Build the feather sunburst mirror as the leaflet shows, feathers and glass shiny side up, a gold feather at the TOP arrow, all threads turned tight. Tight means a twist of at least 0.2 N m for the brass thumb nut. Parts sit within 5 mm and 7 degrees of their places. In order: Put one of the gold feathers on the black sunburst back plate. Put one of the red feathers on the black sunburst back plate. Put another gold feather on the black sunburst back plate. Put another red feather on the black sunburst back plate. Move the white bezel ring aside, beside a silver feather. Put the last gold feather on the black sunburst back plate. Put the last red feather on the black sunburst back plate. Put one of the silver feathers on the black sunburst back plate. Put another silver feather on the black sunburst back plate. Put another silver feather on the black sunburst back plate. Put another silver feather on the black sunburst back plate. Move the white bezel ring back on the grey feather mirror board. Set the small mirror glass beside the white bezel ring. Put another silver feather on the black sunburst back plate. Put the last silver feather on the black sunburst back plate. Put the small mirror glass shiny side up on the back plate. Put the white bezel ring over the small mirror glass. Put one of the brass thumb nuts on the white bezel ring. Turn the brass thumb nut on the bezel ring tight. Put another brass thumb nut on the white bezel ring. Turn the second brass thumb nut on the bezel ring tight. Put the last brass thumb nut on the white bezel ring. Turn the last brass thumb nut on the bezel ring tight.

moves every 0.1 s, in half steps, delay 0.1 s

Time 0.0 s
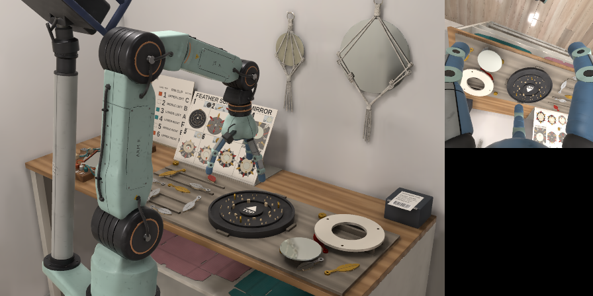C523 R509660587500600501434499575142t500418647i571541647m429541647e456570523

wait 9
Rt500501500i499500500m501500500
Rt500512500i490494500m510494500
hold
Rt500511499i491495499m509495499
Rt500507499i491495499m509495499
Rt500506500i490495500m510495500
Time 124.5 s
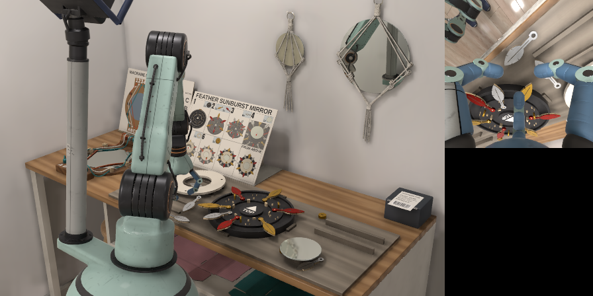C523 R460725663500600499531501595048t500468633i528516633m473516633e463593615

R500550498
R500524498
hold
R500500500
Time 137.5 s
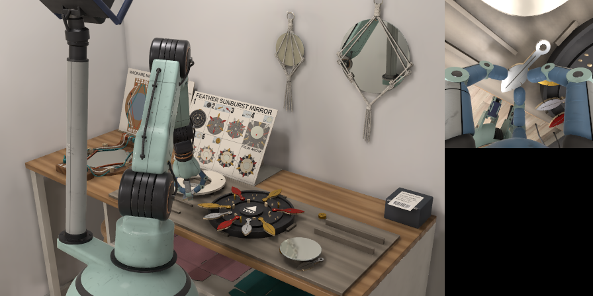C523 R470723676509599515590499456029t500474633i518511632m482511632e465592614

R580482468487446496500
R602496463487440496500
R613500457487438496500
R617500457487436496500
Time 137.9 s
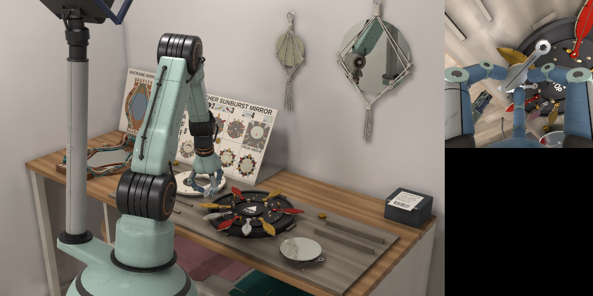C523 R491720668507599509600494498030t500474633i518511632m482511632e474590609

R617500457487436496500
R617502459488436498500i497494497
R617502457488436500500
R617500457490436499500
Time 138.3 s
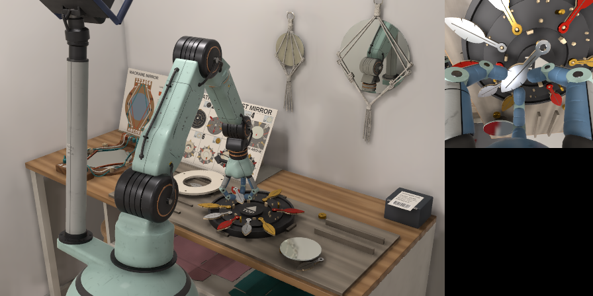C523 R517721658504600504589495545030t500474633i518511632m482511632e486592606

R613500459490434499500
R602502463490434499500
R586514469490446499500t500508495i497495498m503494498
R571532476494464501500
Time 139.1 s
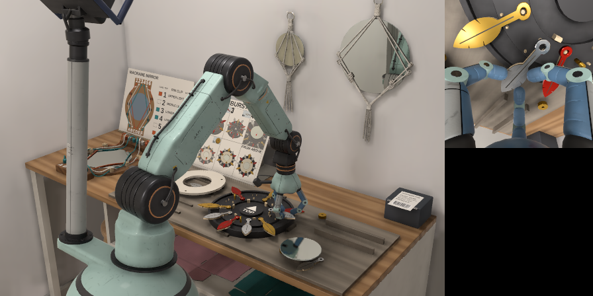C523 R546731647503600498552501585029t500474633i518511632m482511632e503604607

R500502500
hold
Ri498495498m502493497
R500504500498500498500
R500510502
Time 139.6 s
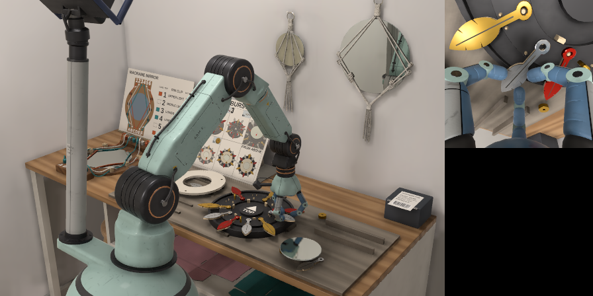C523 R546732647503600498552500585030t500474633i518511632m482511632e503605607

R498510502498502498500
R498508502
R498506502
R498506502
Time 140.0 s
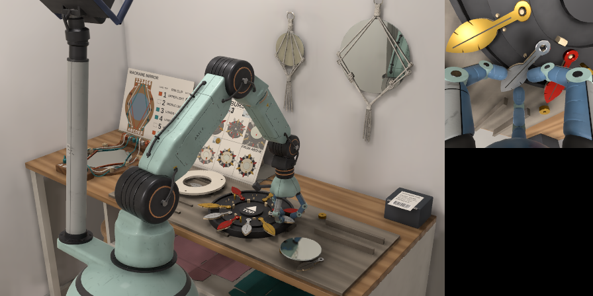C523 R546734648504600496553501585030t500474633i518511632m481511632e503606609

R498506502
hold
hold
hold
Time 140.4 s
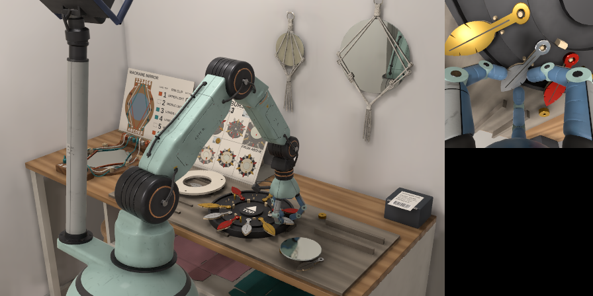C523 R546735648504600496553501585030t500474633i518510632m482511632e503606609

Rt500504498i499497499m501497499
Rt500499500i499500500m501500500
Rt500498500i502501500m498501500
Rt500495500i504502500m496502500
Rt500496500i506504500m494504500
Rt500498500m495503500
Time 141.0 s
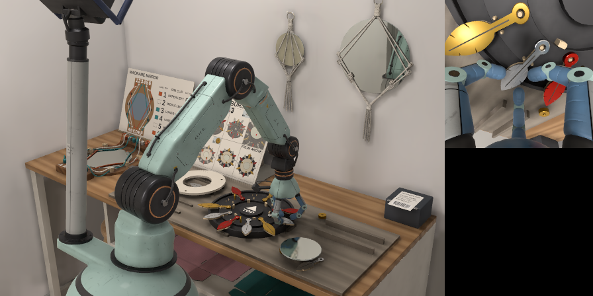C523 R546735648504600496553501585037t500470633i521512632m479512632e503606609

Rt500501500i504502501
hold
hold
R498478500
R492454503
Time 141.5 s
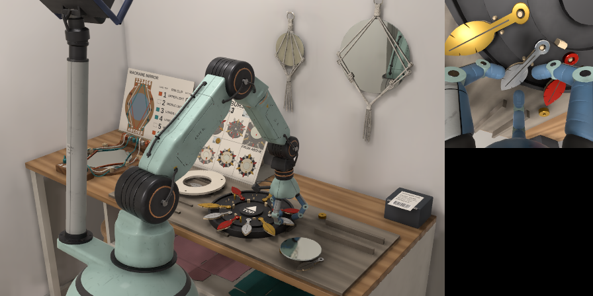C523 R546734648504600496553501585042t500471633i525514633m476514632e502605608

R474438514500498500500
R453436525498492500500
R436458534498472502500
R425482539498452502500
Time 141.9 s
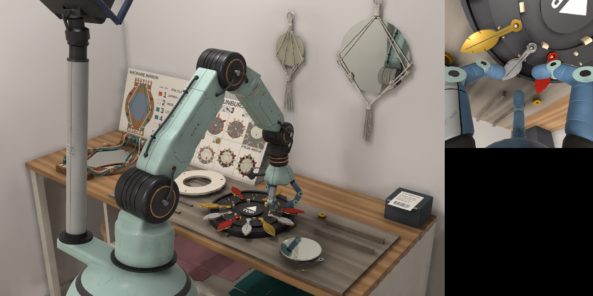C523 R538721652505600496548501588042t500471633i525514633m475514632e494597606

R410496545499446504500
R399500553499448504500
R395502554499450504500
R395502554499450504500
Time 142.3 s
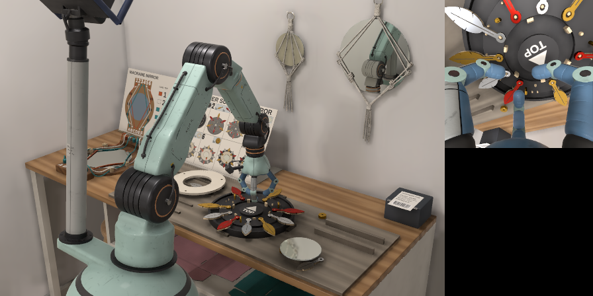C523 R517720663504600497510503599042t500471633i525514633m475514632e485596611

R395500554501450504500
R395500554501450504500
R395500554501450504500
R393502556501448504500
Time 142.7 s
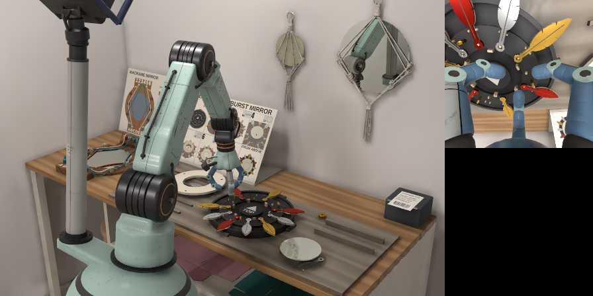C523 R494720674503600498471503596042t500471633i525514633m475514632e475597616

R393502556501448504500
R395500554501450504500
R395500554501450504500
R395500554500450502500
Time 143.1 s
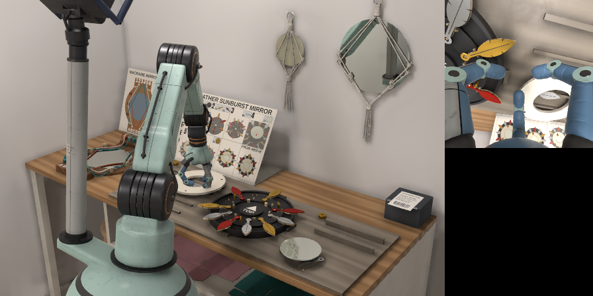C523 R470720686502600499436502577042t500471633i525514633m475514632e465600623

R395502556500450502500
R397502553501450504500
R404502548501446504500
R417508542502448502500
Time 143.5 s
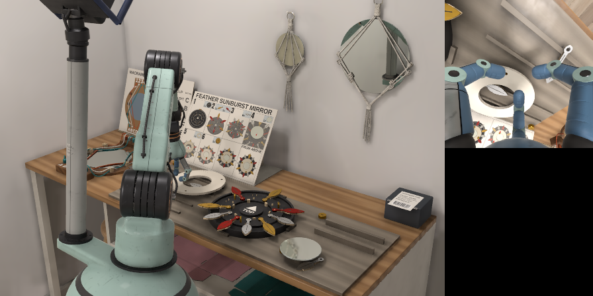C523 R447720698501600499412502547042t500471633i525514633m475514632e454607630

R432528536502464502500
R445546528500484502500
R468552517500496502500
R491544505
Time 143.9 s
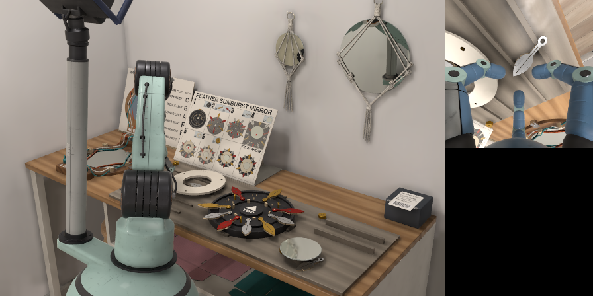C523 R432728705501600499403501525042t500471633i525514633m475514632e447617636

R500524500
hold
hold
hold
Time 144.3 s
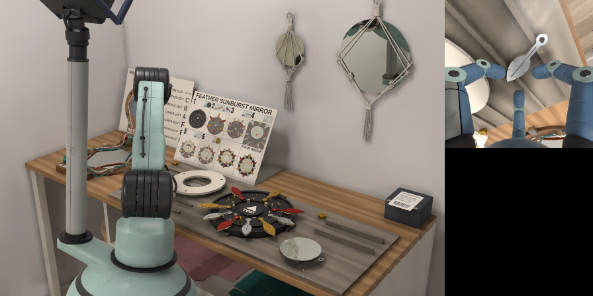C523 R432732705500600499403500526042t500471633i525514633m475514632e447618637

R499508496
R499518494502500500500
R497524494
R497526496
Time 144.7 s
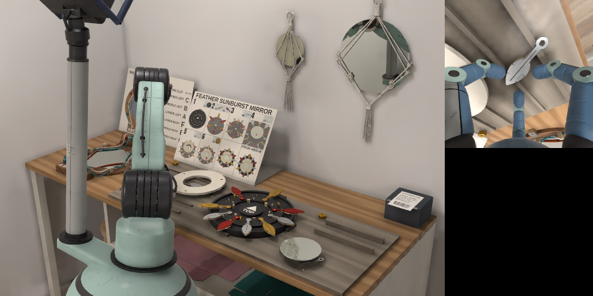C523 R432735704500600500403500526042t500471633i525514633m475514632e447619637

R500522498
R500516500
R500508500
hold
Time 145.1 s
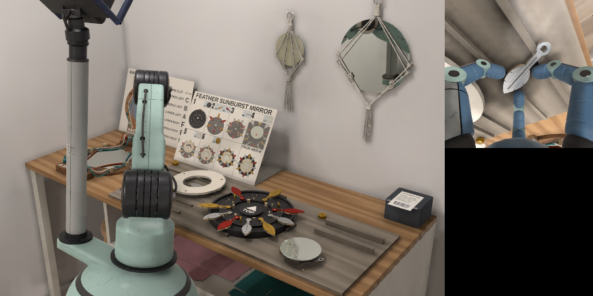C523 R432739704500600500403500526042t500471633i525514633m475514632e447621638

hold
Rt500507500i495498500m504498500
hold
Ri495498500m504498500
Rt500503500i495497500m504498500
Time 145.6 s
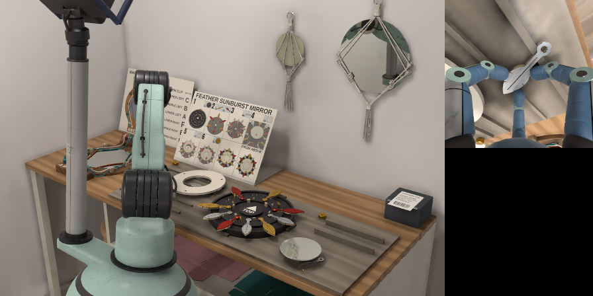C523 R432739704500600500403500526033t500477633i521513633m478513633e447621638

Rt500499499i498499499m501499499
Rt500501498i496497497m504497497
Rt500504497i493495495m507495496
Rt500505497i493495495m507495496
